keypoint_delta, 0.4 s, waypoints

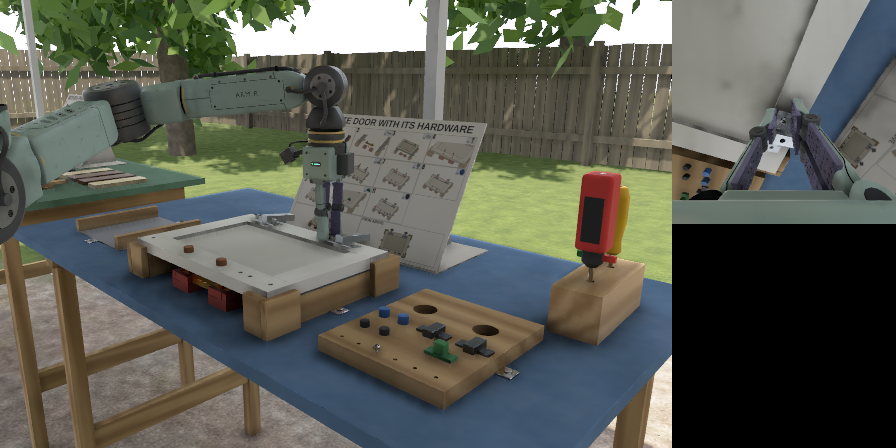R -18 269 988, 0 100 0, 39 0 92, 18. Base. Camera 360, 0 26 97, 100 0 0

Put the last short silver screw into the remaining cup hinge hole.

R500475495500500500500500500 B501500500
